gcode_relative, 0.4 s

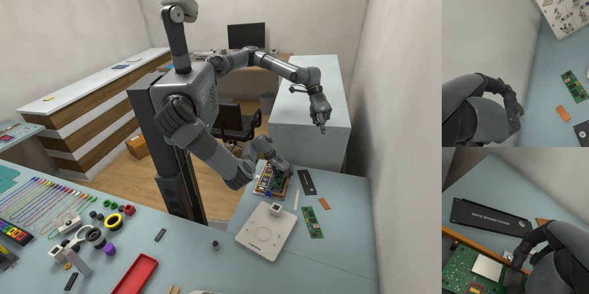R 418 99 36, 0 -1 -100, 92 -38 0, 8, tips 17 29 108, 25 61 110, 6 45 63, -14 42 57. L 564 150 315, 8 -4 -100, -39 92 -7, 0, tips 35 -77 94, 30 -110 121, 6 -40 64, -13 -37 59. Base. Camera 386 -788 877, -24 78 -58, 97 20 -12

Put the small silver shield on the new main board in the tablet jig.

T1 G91 G1 X-0.6 Y-0.2 Z-1.7 A0.0 B0.0 C0.0 S0.0
